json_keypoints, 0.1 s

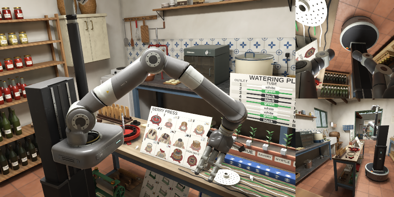R 544 257 154, -38 -2 -93, 3 -100 1, 41, tips 0 -36 176, 30 124 157, 0 28 177, -30 124 157. Base. Camera 809 -740 799, -47 83 -30, 88 47 -8
{"arm": {"points": [589.2, 259.9, 265.1, 543.1, 287.7, 153.7, 544.7, 227.0, 154.4], "thumb": [0.0, -35.9, 175.6], "index": [30.3, 124.0, 157.1], "middle": [0.0, 28.2, 177.4], "ring": [-30.3, 124.0, 157.1]}, "base": [0.0, 0.0, 0.000]}

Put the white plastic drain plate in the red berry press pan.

{"arm": {"points": [606.1, 273.4, 247.4, 570.5, 320.7, 138.0, 548.6, 258.8, 138.1], "thumb": [0.0, -36.0, 175.8], "index": [30.3, 124.8, 157.2], "middle": [0.0, 33.2, 178.2], "ring": [-30.3, 124.8, 157.2]}}
